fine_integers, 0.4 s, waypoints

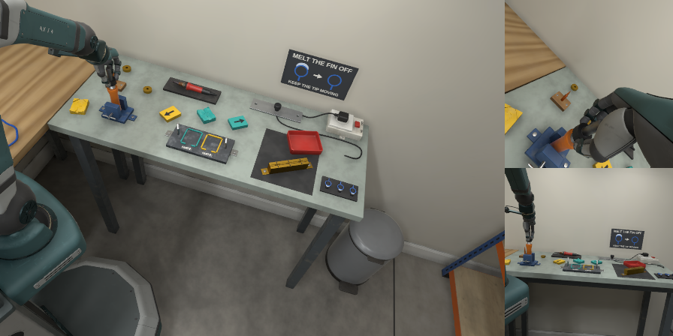R 497 230 145, 0 0 -100, 90 44 0, 21, tips 15 29 124, 24 65 125, 6 64 125. Base. Camera 23 -530 860, 55 27 -79, 59 -79 14
49702,23009,14536,16595,26672,-66,2059,1488,2924,12401,2409,6524,12464,631,6442,12458,0,0,0

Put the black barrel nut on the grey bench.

49702,23009,20936,16600,26647,-78,580,1694,4261,11997,2316,5956,12368,633,5964,12272,-3,0,-6
